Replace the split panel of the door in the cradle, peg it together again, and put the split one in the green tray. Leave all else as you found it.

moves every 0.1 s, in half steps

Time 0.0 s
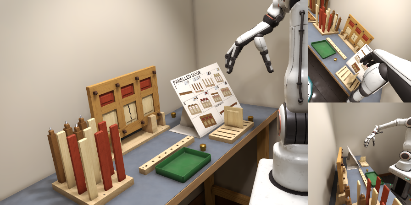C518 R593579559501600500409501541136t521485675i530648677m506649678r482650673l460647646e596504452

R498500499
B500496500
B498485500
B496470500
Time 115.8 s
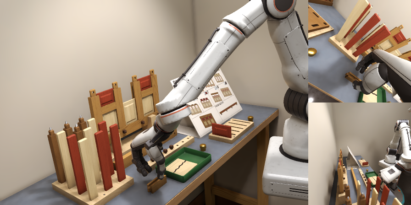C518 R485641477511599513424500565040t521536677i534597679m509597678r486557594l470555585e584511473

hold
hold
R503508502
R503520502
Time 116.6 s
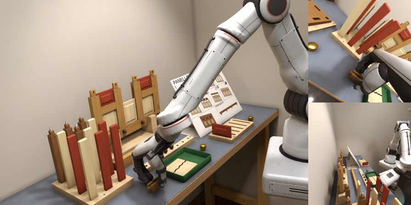C518 R486649478511598513423500564040t521536677i534597679m509597678r486557594l470555585e579513472

R502510501t500506500i500493500m500494500
R502502501500500500500t500506500i500493500m500494500
Rt500505500i500493500m500494500
Rt500505500i500493500m500494500
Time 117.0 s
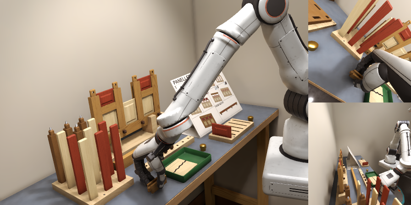C518 R485650478511598513423500564024t521543677i534588679m509589678r486557594l470555585e578514472

Rt500505500i500493500m500494500
Rt500505500i500493500m500494500
Rt500502499i500497499m500499499
Rt501509497i499495498m500497498r500500498l501500499
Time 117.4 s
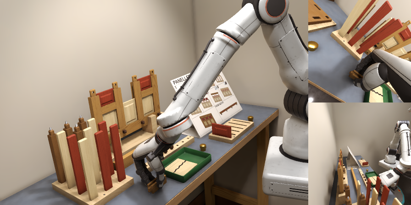C518 R485650478511598513423500564019t521544678i534583679m509585679r486557594l470555585e579514472

Rt502516495i498493497m500494497r500500496l501500496
Rt502521493i498490496m499491496
R502488501t502520494r500500496l501501496
R502476501i498489496m499491496r499500496l501501496
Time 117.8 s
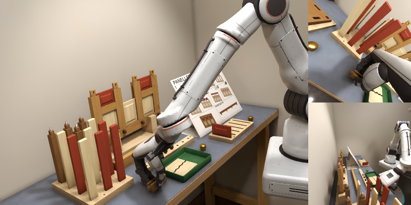C518 R485649478511598513423500564017t521546676i534584678m509585678r486557589l470556580e579514472

R503458502r499500496
R502444507r500501496l500501497
R497430523r500501496l500501497
R491422544
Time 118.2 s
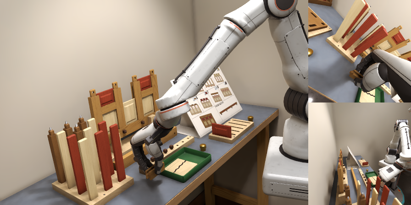C518 R485636481511599513423500564017t521546676i534583678m509585678r486558584l470558576e586510475

R486416567r500501496l500501497
R483414583
R483414591
R482414595r499502498l500501499
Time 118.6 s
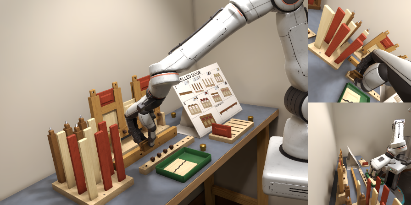C518 R481618499511599513423500564017t521546676i534583678m509585678r486558581l469558573e594507481

R482414595
R482412595500502500500
R483412593
R482414592
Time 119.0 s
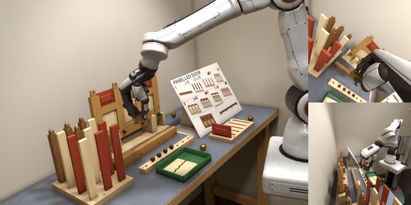C518 R477602517512599512424501565017t521546676i534583678m509585678r486560580l469559573e597506485

R482410595
R483414593
R482412595
R479416595
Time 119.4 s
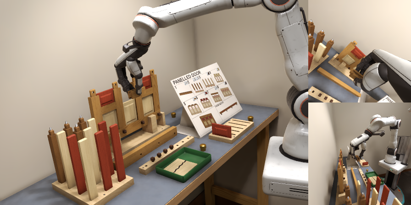C518 R472580540512599512424501565017t521546676i534583678m509585678r486560580l469559573e594507489

R476426593
R474444586
R470460583
R467476581
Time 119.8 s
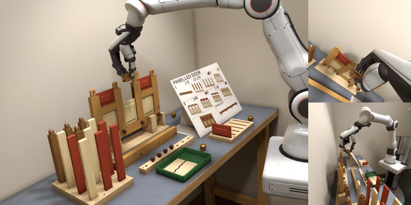C518 R467570557512599512424501565017t521546676i534583678m509585678r486560580l469559573e585511496

R461490579
R459500575
R471508553
R484512533
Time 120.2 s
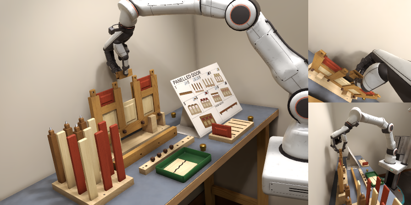C518 R458570573512599512424502565017t521546676i534583678m509585678r486560580l469559573e573519504

R495512514
R500510503
hold
R501500498
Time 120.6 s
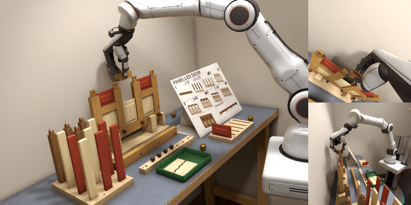C518 R457572574512599513424501565017t521546676i534583678m509585678r486560580l469559573e572520505

R503498500502500501500
hold
R503498500
hold
